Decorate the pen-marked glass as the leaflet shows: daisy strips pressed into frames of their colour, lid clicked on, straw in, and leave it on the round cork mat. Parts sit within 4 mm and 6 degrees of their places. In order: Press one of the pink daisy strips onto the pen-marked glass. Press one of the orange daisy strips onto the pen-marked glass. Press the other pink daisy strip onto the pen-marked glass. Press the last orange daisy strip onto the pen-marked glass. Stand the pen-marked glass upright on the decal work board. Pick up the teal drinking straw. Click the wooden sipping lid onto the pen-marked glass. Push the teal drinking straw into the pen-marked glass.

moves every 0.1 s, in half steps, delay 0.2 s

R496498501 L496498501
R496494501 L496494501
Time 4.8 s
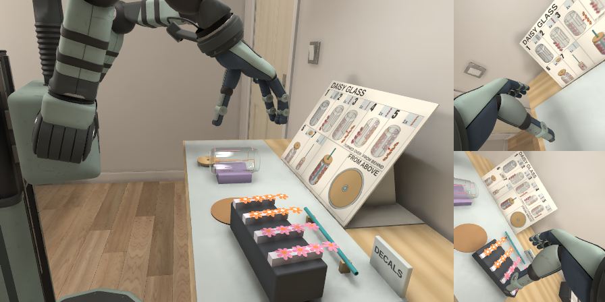C518 R508523367500600500593500538080t513490603i518589604m503590605r489590602e442472399 L513522493500600500407500462081t513510603i518411604m503411605r489410602e420480494

R496482501e502484500 L497482503e504486499
R498466502e504466501 L497466503e502468502
R497452503e502456500 L496454501e504458499
R497444503e499456496 L496446501e503460495
R496446501e499458496 L498448500e503460495
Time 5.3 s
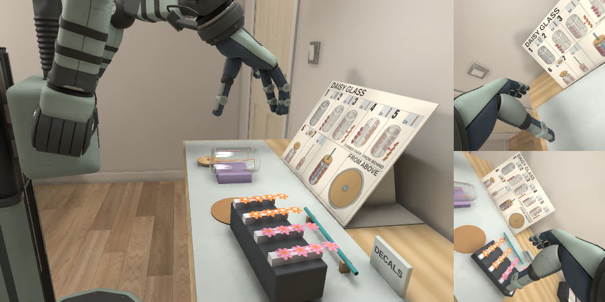C518 R508518367500600500593500538080t513490603i518589604m503590605r489590602e442468399 L513517493500600500407500462081t513510603i518411604m503411605r489410602e420476494

R498456500e502458500 L498456500e503460497
R498458500e504458499 L498458500e504460499
R498456500e502458500 L496456501e502460500
R496456501e502458500 L496458501e502460500
R496460501e504460501 L496460501e502460502
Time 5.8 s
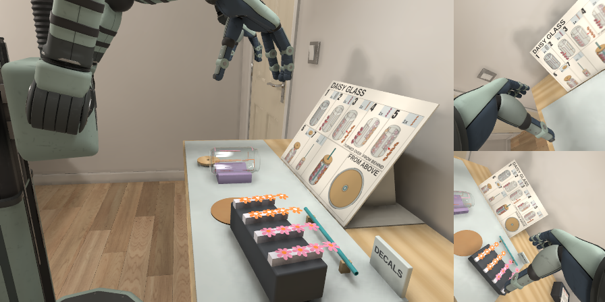C518 R508505367500600500593500538080t513490603i518589604m503590605r489590602e441456399 L514504493500600500407500462081t513510603i518411604m503411605r489410602e420465493

R496468501e507460505 L497468503e503460505
R497482503e507474505 L497482503e503474505
hold
hold
R498496500
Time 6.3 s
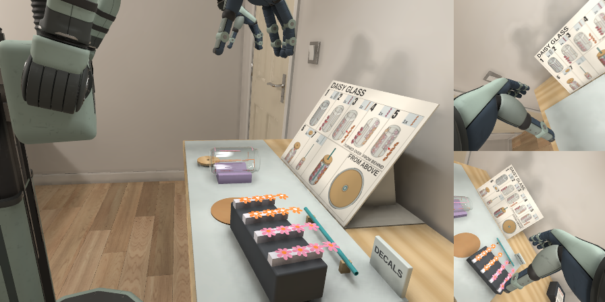C518 R507498367500600500593500538080t513490603i518589604m503590605r489590602e442446399 L513496493500600500407500462081t513510603i518411604m503411605r489410602e420454494

hold
hold
L496498501 B499495495
B498484484
B496471471
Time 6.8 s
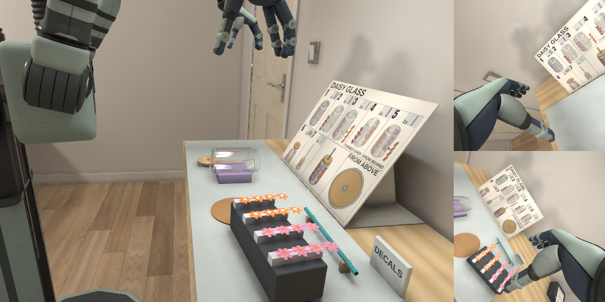C518 R507498366500600500593500538080t513490603i518589604m503590605r489590602e442446399 L513496493500600500407500462081t513510603i518411604m503411605r489410602e420455494

B494460460
B493453454
B492451452
B493455455
B494463463
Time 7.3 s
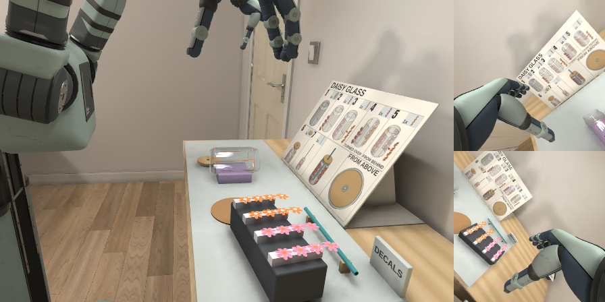C518 R501498332500600500597500525080t513490603i518589604m503590605r489590602e440446376 L523496456500600500403500475081t513510603i518411604m503411605r489410602e429455473

B496475475
B498489489
hold
hold
hold
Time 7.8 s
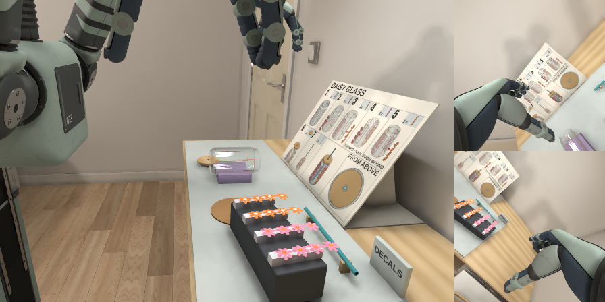C518 R492498306500600500599500516080t513490603i518589604m503590605r489590602e436446354 L527496427500600500401501484081t513510603i518411604m503411605r489410602e436454452

hold
hold
hold
hold
hold
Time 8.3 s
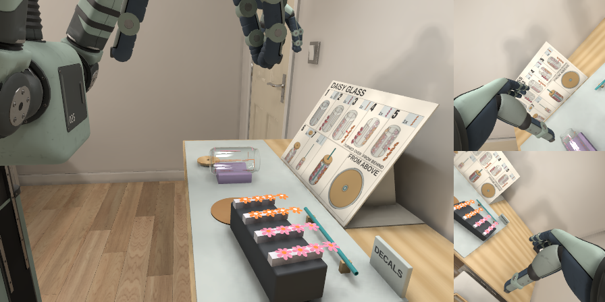C518 R493498307500600500599500516080t513490603i518589604m503590605r489590602e436446354 L527496428500600500401500484081t513510603i518411604m503411605r489410602e436455452

hold
hold
Ri499500500m500496500r500499500
Ri498500500m500476497r500485501
Ri496500500m501455480r500459492
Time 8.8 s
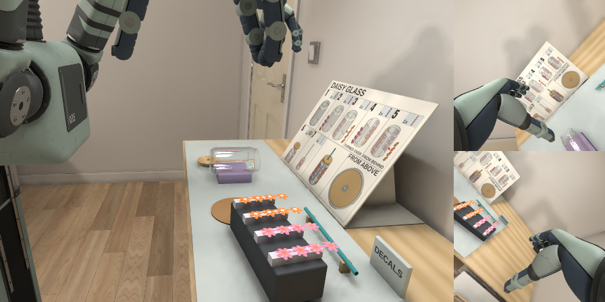C518 R493498308500600500599500516080t513490603i518589604m503590605r489590602e436446354 L527496429500600500401500484081t513510603i518411604m503411605r489410602e436455452

Ri496500500m501454466r502447467
Rm501471461r502461457
Rr502482464
hold
hold
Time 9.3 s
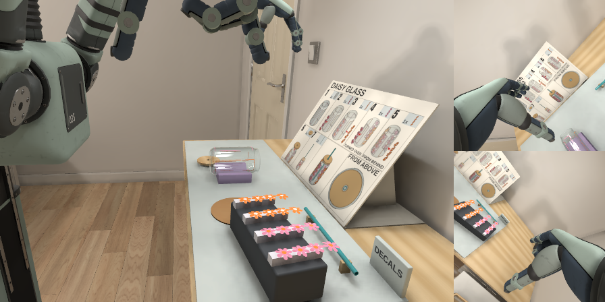C518 R493498308500600500599500516061t513490603i513588604m504538569r491535568e436446354 L527496429500600500401500484081t513510603i518411604m503411605r489410602e436455452

R508520516500484500500t500501500i500498500r500500496e499500489 L495518513497514495500
R520540533500468500500t500504501i500495501e507504481 L494536525494528492500
R524548542500462500500t500508501i500492498e517508479 L494544529491534491500
R524548542500462500500t500509498i500492493e517508476 L494546529490534489500
R524548537500462500500t500511492i500492489e524510475 L494544525490534489500
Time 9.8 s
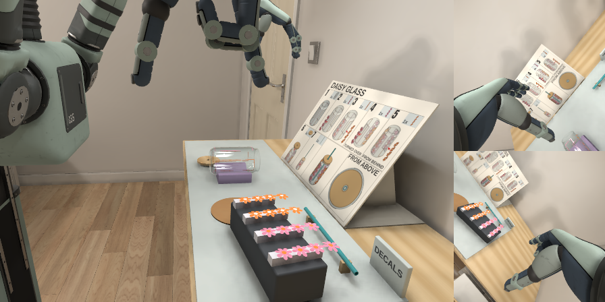C518 R496503311500600500595500530055t513492604i513582606m505537563r491533556e436446352 L527501432504600497400504497081t513510603i518411604m503411605r489410602e435453460

R523548535500462500500t500511488i500493487e531516476 L493542523492536488500
R523548535500462500500t500510488i500492491e527516474 L494544525493534490500
R524548537502462499500t500510493e527518474 L493544528491534491500
R523548540502462499500t500504497i500496499e532520474 L493544528490534489500
R523548540500462500500t500503499i500496500e532522474 L493544528492534488500
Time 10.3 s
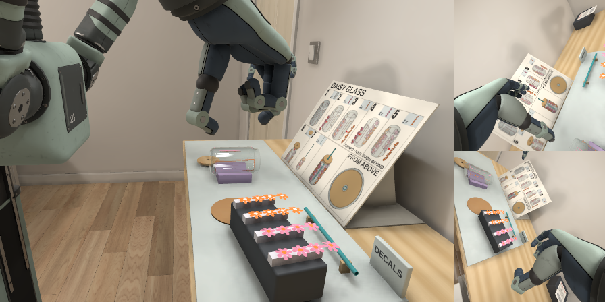C518 R503516321500600500578501562031t513508593i513568592m505537563r491533556e442449346 L526514438511599488405514528081t513510603i518411604m503411605r489410602e435456483

R524548537499462498500t500503499i500499500e535524477 L493544528493534490500
R524548537499462498500t500504499i500498499m500499499r500500499e542530480 L495544527491534491500
R522548538500462500500t500501500i500499500m500499500e541532478 L495544527490534489500
R522548538500462500500e540534477 L496544529492534488500
R524548537500462500500t500502500i500496500m500500499r500501499e543538479 L495544527493534490500
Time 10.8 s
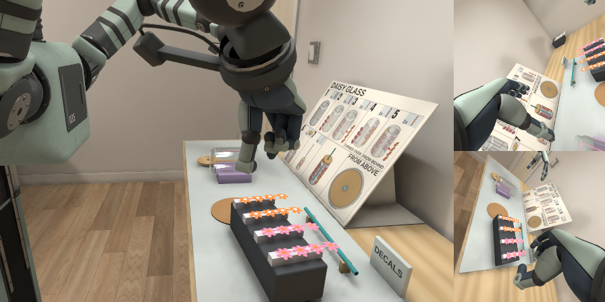C518 R511530332500600500551500586023t513515590i513565591m505537562r491533556e451455340 L525526445515596476421526555081t513510603i518411604m503411605r489410602e437467500

R524548537502462499500t500499500i500499500m501500500r500500501e543542479 L495544527491534491500
R524548537502462499500t500501500i500498500r500500501e545548483 L497544526491534491500
R522548538500462500500i500502500e549554490 L497544526493534490500
R522550538500462500500e548556493 L497544526493534490500
R522548538500462500500e543558488 L495544527492534488500
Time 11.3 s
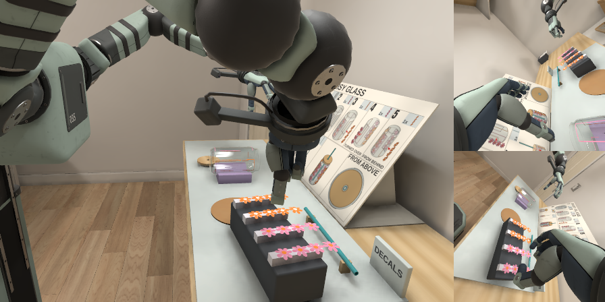C518 R518543342500600500518500598021t513515591i514562591m506536562r491534556e462466335 L525538451514592464445537574081t513510603i518411604m503411605r489410602e441480510

R523546535502462499500e540564492 L495544527490534489500
R521546534502464499500e544570495 L496544524491534491500
R521546534500464500500e541574498 L496544524493534490500
R519542531500468500500 L495542522493532490500
R511524519502482499500 L496526515495520494500
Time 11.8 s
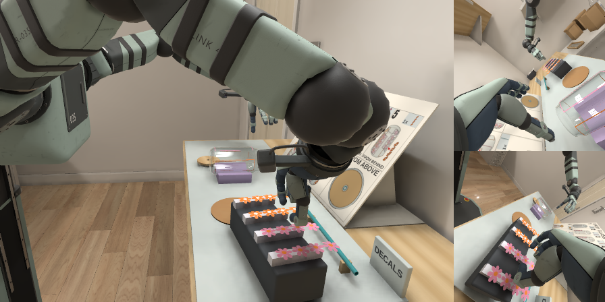C518 R525556351500600500483500599022t513515591i514564591m506536562r491534556e474481333 L524550458510588454475547584081t513510603i518411604m503411605r489410602e448496513

R501506506501494497500 L496508506
hold
hold
hold
hold
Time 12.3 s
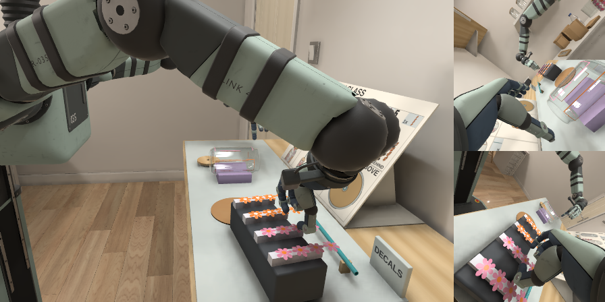C518 R528560354501600500471500596022t513515591i514564591m506536562r491534556e478490333 L524555460508586450487550585081t513510603i518411604m503411605r489410602e452506512

R496500502 L499500498
R495498503
R495498503
hold
hold
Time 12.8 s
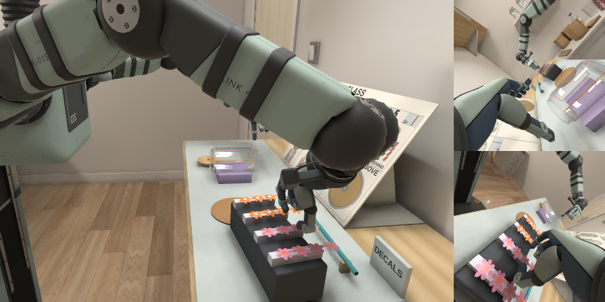C518 R528560355501600500471500596022t513515591i514564591m506536562r491534556e478490333 L524555460508586450487550585081t513510603i518411604m503411605r489410602e452506512

hold
R497508504
R495518504
R495522504
R497520504
R497512504
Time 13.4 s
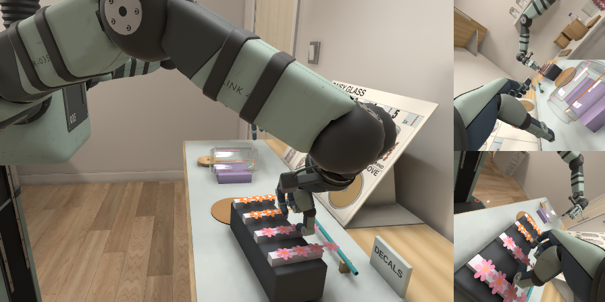C518 R528562355501600500471500596022t513515591i514564591m506536562r491534556e479491334 L524555460508586450486550585081t513510603i518411604m503411605r489410602e452506512

hold
hold
hold
hold
hold
R496496500
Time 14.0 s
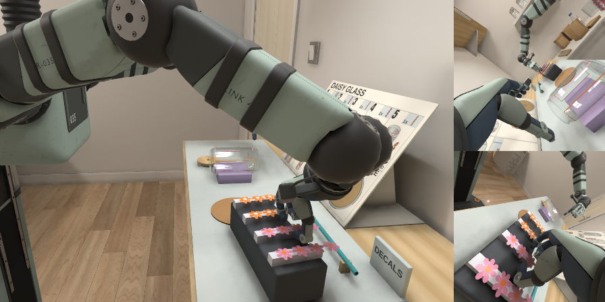C518 R528565356501600500471500596022t513515591i514564591m506536562r491534556e479492335 L524555460508586450487550585081t513510603i518411604m503411605r489410602e452506512

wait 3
Rt501502500i500499500
Rt501505500i500495501
hold
Ri501495500
Rt500502500i501495500
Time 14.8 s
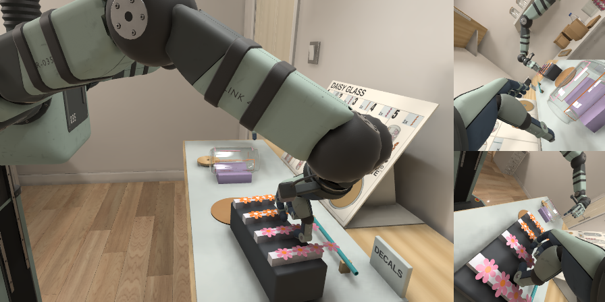C518 R528565356501600500471500596018t514518591i514562592m506536562r491534556e479492335 L524555460508586450486550585081t513510603i518411604m503411605r489410602e452506512

Ri501494500
Rt500502500
Rt500503500i500495500
Rt501503500i500500499
R496500500t500500499i500498499
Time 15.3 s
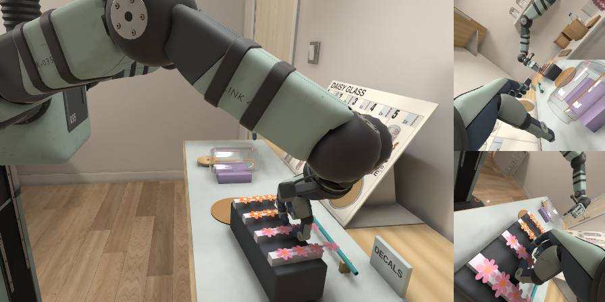C518 R528565356501600500471500596011t514521591i515554592m506536562r491534556e479492335 L524555460508586450486550585081t513510603i518411604m503411605r489410602e452506512

Rt501502498i501496498m500500498r500500498
Rm500500497
Rt501503499i501495499r500500497
Rt500503499m500500497
Rm500500497r500500498
Rr500500498
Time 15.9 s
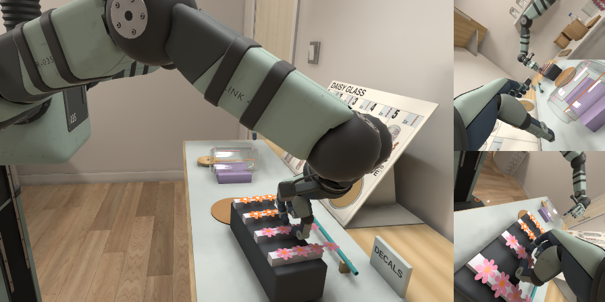C518 R528565356501600500471500596009t514523590i515553592m506536560r491534553e479491335 L524555460508586450486550585081t513510603i518411604m503411605r489410602e452506512

Rm500500497r500500498
R496500500
R496494500m500500498r500500498
R496486500
R496478500500500500500
R496474502m500501499r500501499
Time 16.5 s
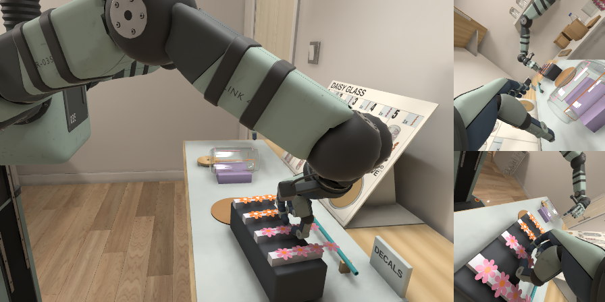C518 R528565356500600500471500596009t514523591i515553592m506536555r491534551e479491335 L524555460508586450486550585081t513510603i518411604m503411605r489410602e452506512

R493472514
R490472529500502500500
R486476551
R482482569500504500500r500501499
R477490586
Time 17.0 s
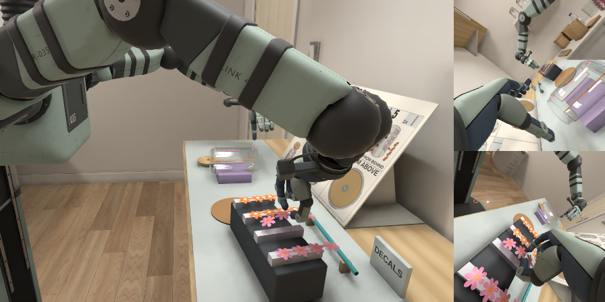C518 R527558358500600500472500596009t514523591i515554592m506537554r491535549e478486336 L524555460508586450486550585081t513510603i518411604m503411605r489410602e452506512

R475496596500504500500
R475498601500504500500
R475498601500504500500
R472498600500504500500
R473498601500504500500
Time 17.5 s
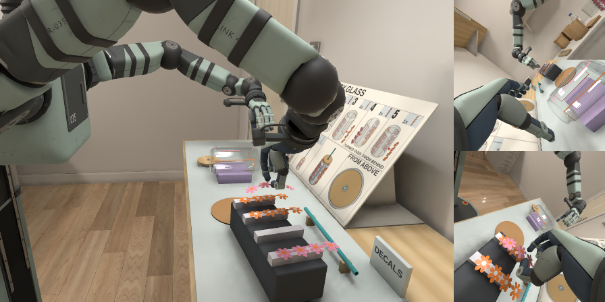C518 R522556381500600500475500597009t514523591i515554592m506537554r491536548e476476353 L524555460508586450486550585081t513510603i518411604m503411605r489410602e452506512

R475498601502504499500
R474498599502506499500
R474498599
R474496599500504500500
R475496601500504500500
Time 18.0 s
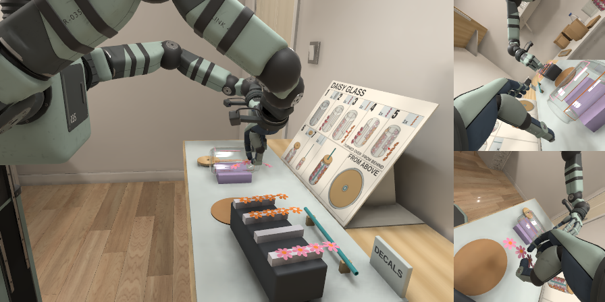C518 R515556409500600500479500598009t514523591i515554592m506537554r491536548e471472370 L524555461508586450486550585081t513510603i518411604m503411605r489410602e452506512

R476498598502504499500
R477502591502504499500e493512537
R478504584500504500500e499514525
R482506569e505516515
R486510549502502499500e509516509
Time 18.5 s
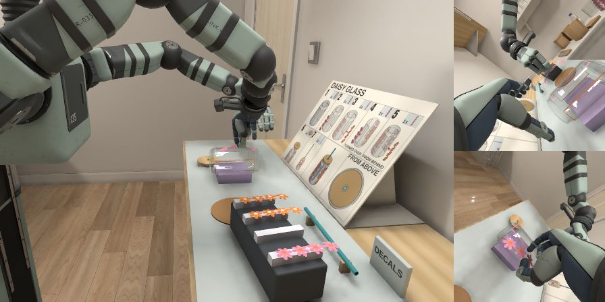C518 R509556436500600500483500598009t514523591i515554592m506537554r491536548e467473383 L524555461508586450487550585081t513510603i518411604m503411605r489410602e452506512

R491516528e509516505
R494518512e510516502
R496512502e509512500
Re506508499
hold
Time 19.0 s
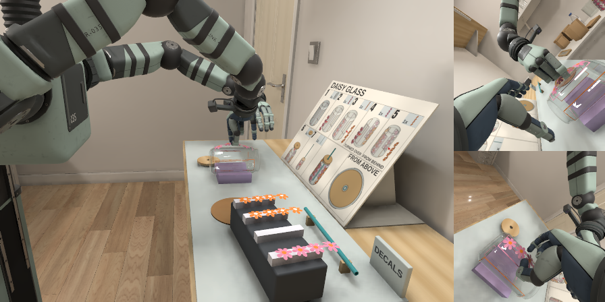C518 R506559448500600500484500599009t514523591i515554592m506537554r491536548e468476386 L524555461508586450486550585081t513510603i518411604m503411605r489410602e452506511

hold
hold
hold
R500498496
hold
R500498496
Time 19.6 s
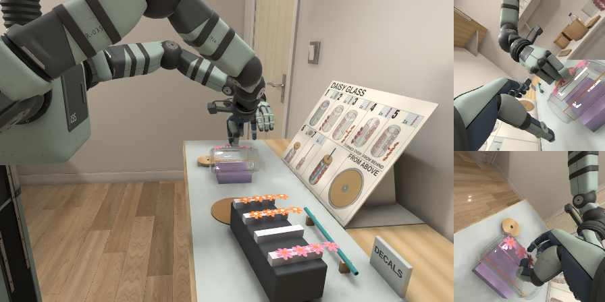C518 R506560448500600500484500599009t514523591i515554592m506537554r491536548e469476386 L524555461508586450487550585081t513510603i518411604m503411605r489410602e452506511

hold
hold
Rt499502499i501494497
L497512488507500501500t500497501i500503501m500503500r500503500
R499500498 L495542467517498503500t500494501i500506501m500507500r500507500
R501500497 L494560454526498503500t500491501i500509501m500510500r500510500
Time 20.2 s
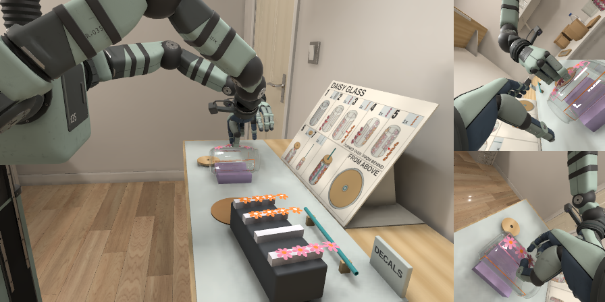C518 R507560448500600501484500599009t514523591i515553592m506537554r491536548e469476386 L524555461508586450486550585081t513510603i518411604m503411605r489410602e452506511

R500502496 L493560457529496504500t500489500i500510500m500511500r500511500
R498502496 L491548467529496506500t500491500i500508500m500506500r500506500
R497502499 L491532480531496505500t500495500i500502500m500501500r500505500
L495514489531496505500t500490500i500505500m500503500r500506500
L496506491529496506500t501485500i500509500m500505500
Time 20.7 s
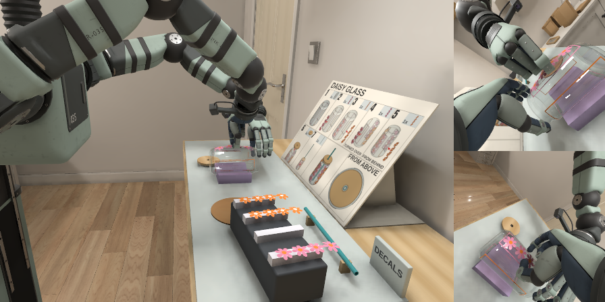C518 R507560448500600501484499599009t514523591i515553592m506537554r491536548e469477386 L523569452505595470483530594063t513498604i518423605m503422605r490422602e457499503

L498502492524498504500i500511501
Lt502485500i500512501m500505500r500503500
L499500498504500500500
Li499512500r500502500
hold
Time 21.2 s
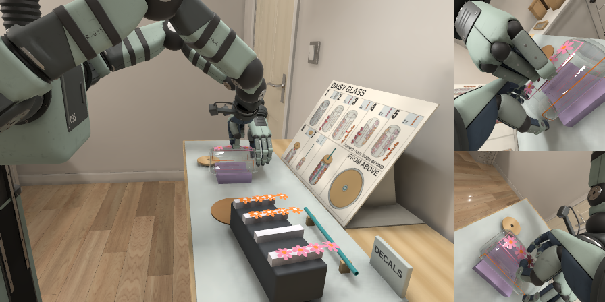C518 R507561448500600501484500599009t514522591i515552591m506537554r491536548e469477386 L522571451502600492480509598059t512496604i518423605m504427605r490428602e459490494

R499500498503502501500
R499502498510504502500
R499504498510504502500
R497508499505502502500
R496508500503500501500
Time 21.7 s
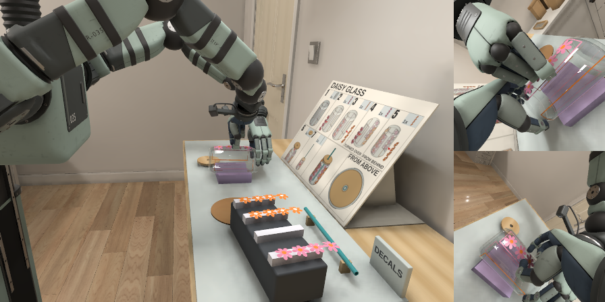C518 R507561448500600504486496599009t514522591i515552592m506537554r491536548e470477385 L522571451502600492480508598058t512496605i518422605m504429605r490430602e459490494

R497506499
L499500498t504485499
hold
hold
R497504499t500502499i500497499 Lt504486500i498511500
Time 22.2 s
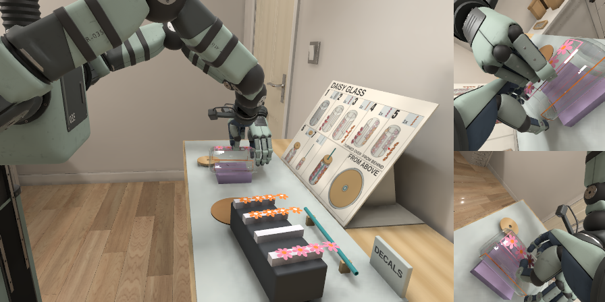C518 R507562448499600507487493599009t514523591i515552591m506537554r491536548e471478384 L522571451502600492480508598058t512496605i518423605m504429605r490430602e459490494

R497502499t500499500i500502499m500499503r500499503 Lt504488500i498510500m500499500
Rt500495500i499507500m500499506r500498506 Lt504490500i498509500
R498500501t500494501i499510500m499499507 Lt503491500i499508500
Rt499493502i498511501m499500505r500500505 Lm500499500
R497496499t499493501r500500503
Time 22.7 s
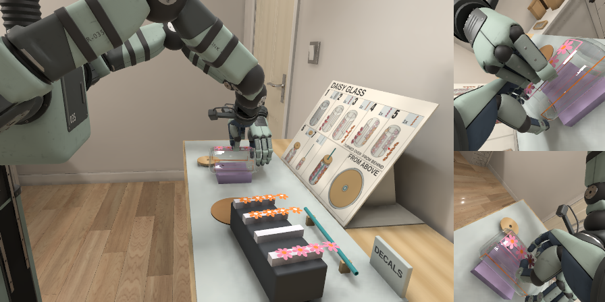C518 R507562448499600506487494599010t514522590i515553590m506536558r491534552e471478384 L522571451502600492480508598058t513496604i518423605m504429605r490430602e459490494

Rt499496499i499503500 Lt502491500
Ri500499500m500500501 Li499508501
Rt500497499i500499500 Lt501492500
hold
Rt500501500 Lt500491501i500509501
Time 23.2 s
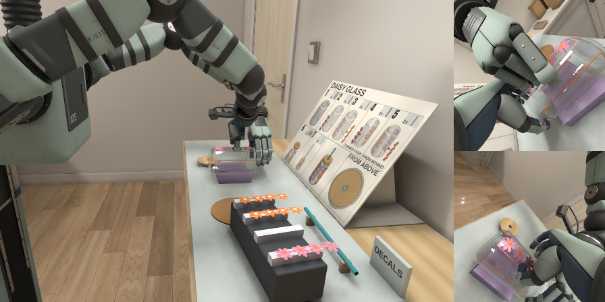C518 R507562449499600506486494599021t513516590i514563591m505536562r491534556e471478384 L523571451502600492480508598059t514497604i517422605m504428605r490430602e459490494

Lt501489500i500510500
R499494498i500497500 Lt501487500i500511500m500501500
R500486496504500500500t501504500i501493500 Lt501485500
R495482494505500497500t501507500i501490500 Lt501485500i499512501
R486486493505500491500t501510500i501495500
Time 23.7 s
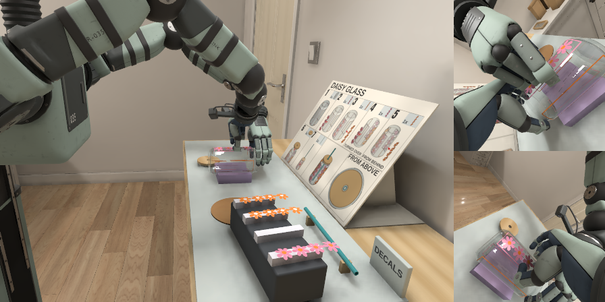C518 R507561448499600507486493599020t513516590i514561591m505536562r491534556e471478384 L522571451502600492480508598059t513497605i518423605m504428605r490430602e459490494

R478490495502502486500t501510500i501495500
R473494495502502486500t499498500i500499500e477472502
R475498494502502486500t500498499i501496498m500500498r500500498e481478498
R480502494502500486500t500496500i500498500m500501500r500500499e486482498
R482504495501500488500t501502500r501500500e492490497
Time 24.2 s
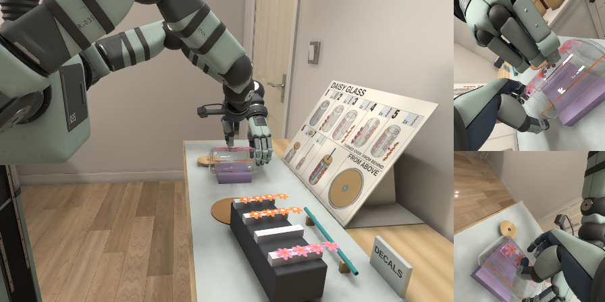C518 R503558447508599510487491599008t514524591i515553592m505536562r491534556e466471384 L522571451502600492480508598058t513496605i517422605m504429605r490430602e459490494

R487506495501500493500t500504500m500500501r500500501e499496494
R492510497e506504493
R496512497t500501500e513510494
R497512499t500501499i500497499m500500499r500500499e513510494
R499508498t500500501i500499500m500500501r500500501e510508498
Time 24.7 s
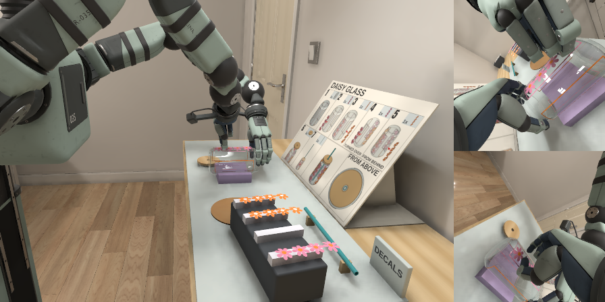C518 R500560447516598511486491599005t514526590i515552592m505536562r492534555e464468383 L522571451502600492480508598058t513496605i517422605m504429605r490430602e459490494

R502502499501500497500t500499500r500500501e504504500
R505502497501502493500t500502500i500498499m500501500r500500499e502504504
R513502498500502487500t500503499i500496498m500500497r500500497
R524500500501502479500i501496498
R531500501503502474500m500500497r500500497e505506497
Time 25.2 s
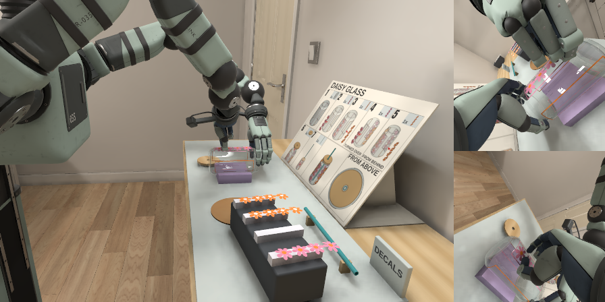C518 R501562447519598512486491599004t515527589i515551592m505537562r492534555e465469382 L522571451502600492480508598058t513496605i517422605m504429605r490430602e459490494

R536502501504504471500t500502500m500500497e510508493
R535502499503504470500t500499501i499502501m500500502r500500503
R535502499504502471500i499503502m500499503e505508506
R526502499503502479500t500497503m500500504e510510498
hold
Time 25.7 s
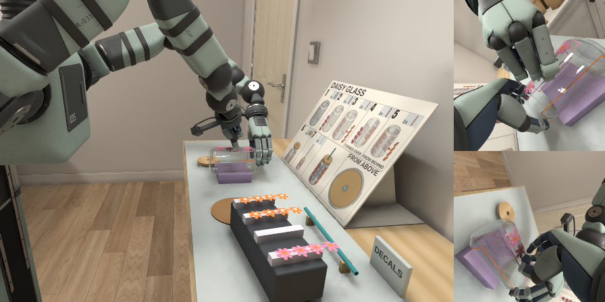C518 R510561449542590513486492599001t515530589i515550591m505536559r492534553e464469383 L522571451502600492480508598058t513496605i517422605m504429605r490430602e459490494

R503502496500500496500t500497503
Ri500499500
R499502498500500500500
R497496495t500492503i500503500
R492486488t499487503i499506499
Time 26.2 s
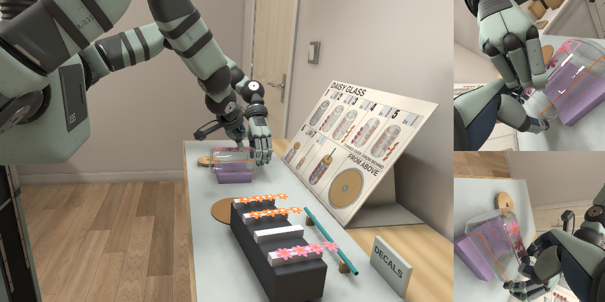C518 R513561449549586514486492599002t515529590i515552592m505536562r492534556e465470383 L522571451502600492480508598058t512496605i517422606m504429605r490430602e459490494

R488478475500498504500t499485501i499510499 L497498499493500499500
R491478458497498508500t499489500i499510499 L496498502476500496500
R501484437495496513500t499496499 L496498502466500494500
R507492421494494516500t500500499i500503500 L499496503463500493500
R514496407493494519500 L499496503464500495500
